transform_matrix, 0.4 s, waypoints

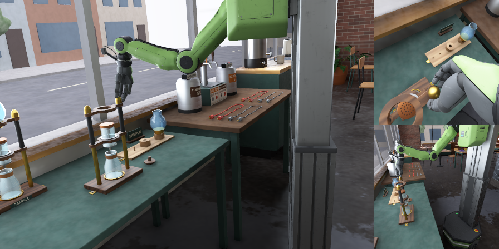R 637 -205 350, 9 52 -85, 17 -85 -50, 35, tips 15 22 124, 24 72 126, 6 72 126, -10 41 66. Base. Camera 3 1015 595, 26 -93 -28, -97 -25 -7
matrix: 0.982 0.166 0.091 0.637 0.094 -0.847 0.523 -0.205 0.164 -0.505 -0.848 0.350; gripper: 0.035; thumb: 0.015 0.022 0.124; index: 0.024 0.072 0.126; middle: 0.006 0.072 0.126; ring: -0.010 0.041 0.066
base: 0.000 0.000 0.000

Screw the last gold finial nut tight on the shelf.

matrix: 0.601 0.796 -0.071 0.636 0.774 -0.558 0.300 -0.201 0.199 -0.235 -0.951 0.345; gripper: 0.036; middle: 0.007 0.072 0.126
